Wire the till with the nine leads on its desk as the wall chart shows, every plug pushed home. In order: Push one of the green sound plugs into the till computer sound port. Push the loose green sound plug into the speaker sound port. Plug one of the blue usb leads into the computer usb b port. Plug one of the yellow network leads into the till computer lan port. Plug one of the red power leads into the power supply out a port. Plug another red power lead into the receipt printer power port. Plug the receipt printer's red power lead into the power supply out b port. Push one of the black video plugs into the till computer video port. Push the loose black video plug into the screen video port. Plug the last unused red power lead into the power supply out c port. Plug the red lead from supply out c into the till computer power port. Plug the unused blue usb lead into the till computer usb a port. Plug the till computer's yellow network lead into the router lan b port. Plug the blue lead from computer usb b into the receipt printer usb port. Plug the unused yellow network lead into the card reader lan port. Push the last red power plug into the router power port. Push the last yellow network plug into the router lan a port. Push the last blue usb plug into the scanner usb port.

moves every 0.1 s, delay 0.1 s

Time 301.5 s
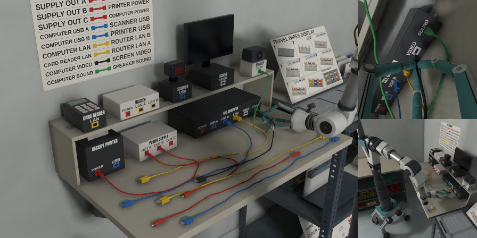C525 R584680644435522573514597483003t500491699i506503700m494503700e651576579

R490508510e488514501
R495503504e492508501
hold
hold
hold
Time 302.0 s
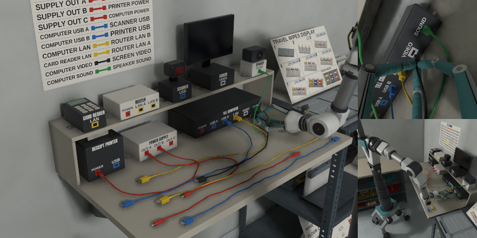C525 R580683648436523573514597483003t500491699i506503700m494503700e647580579

R497496505497500500500
R493493510495500500500
R492493512495499500500
R492496509
hold
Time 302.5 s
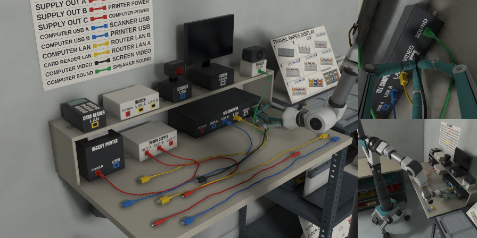C525 R578682652435526572514596478003t500491699i506503700m494503700e648578579

hold
R500498499
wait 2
R499499499
R498500499
R497500500
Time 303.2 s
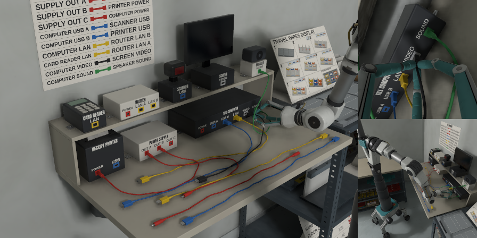C525 R577682653435527571515596478003t500491699i506503700m494503700e648578579

R498499500
R498498500
R499498500
R499500500502501500500
R498502500504502501500
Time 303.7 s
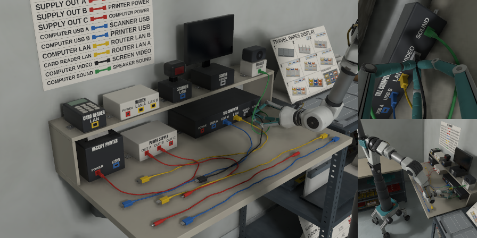C525 R576683653435527571515596478003t500491699i506503700m494503700e647579579

R498504499506502501500
R498504500506502501500t500501501i499500500m501500500
hold
R499500500t500502501i499500499m502500499
R499499500501501500500t500503500i498499498
